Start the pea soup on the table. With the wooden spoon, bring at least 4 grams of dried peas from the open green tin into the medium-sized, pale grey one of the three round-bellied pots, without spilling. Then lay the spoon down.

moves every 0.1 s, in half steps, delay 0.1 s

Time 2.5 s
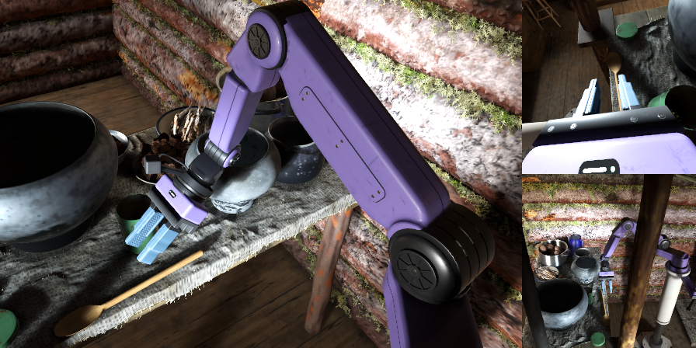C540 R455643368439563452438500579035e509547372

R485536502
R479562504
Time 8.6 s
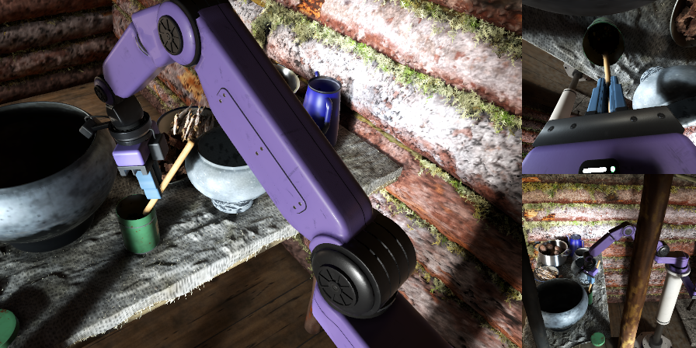C540 R458638400515599500509499600010e487541361

R522488498503500524500
R523490495502500527500
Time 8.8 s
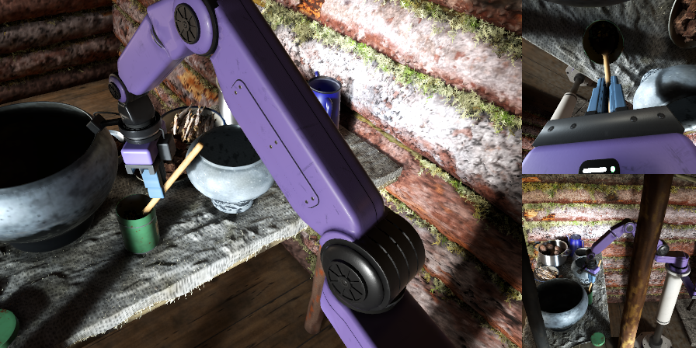C540 R460637400507600500509499600010e492538361

R524492497502500527500
R524494497503500528500
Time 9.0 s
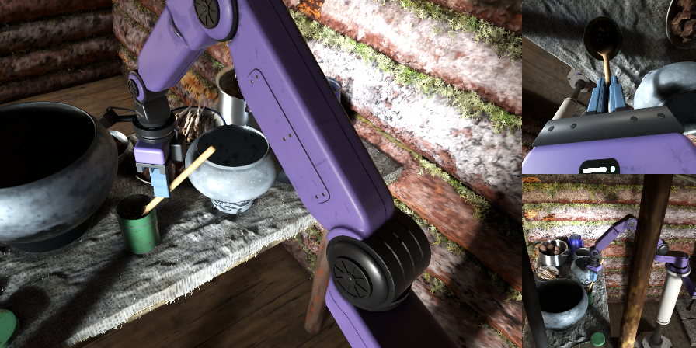C540 R462636399497600501510499600010e497534361

R524498497503500531500
R524502497503500531500
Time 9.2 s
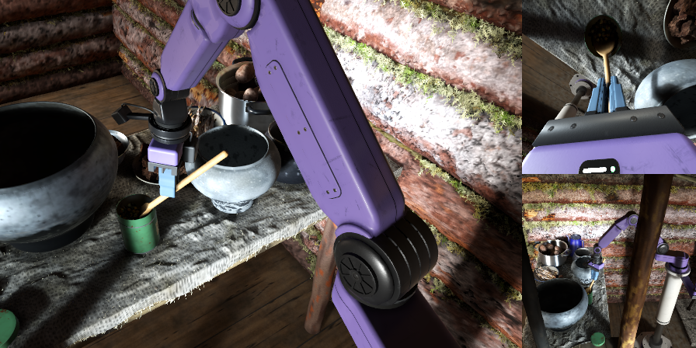C540 R465635399486599502510499600010e502530361

R521506496503500528500
R520508497504498526500
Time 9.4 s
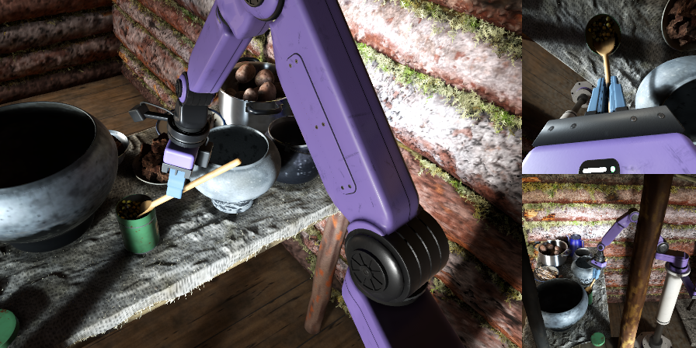C540 R467635398475597503510499600010e508529362

R522508498503498524500
R522508498502500522500
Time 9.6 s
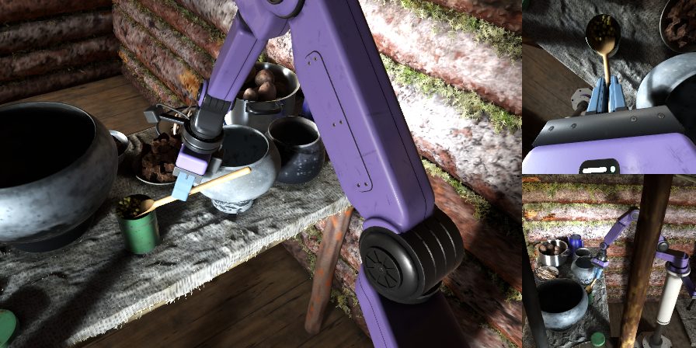C540 R470636398466594505510499600010e513529363

R522506498502500522500
R521510496501500525500
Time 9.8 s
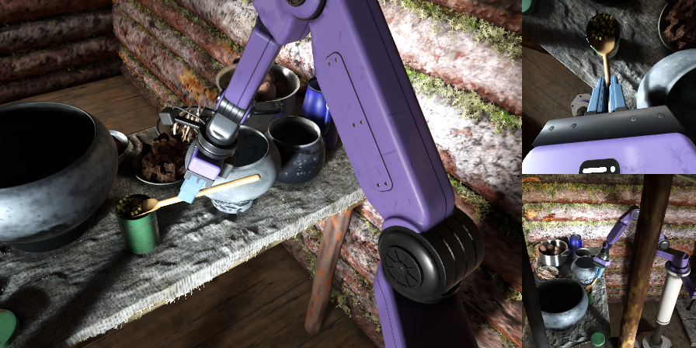C540 R472637398457590505510499600010e518530364

R520514495503500528500
R517516497504500533500
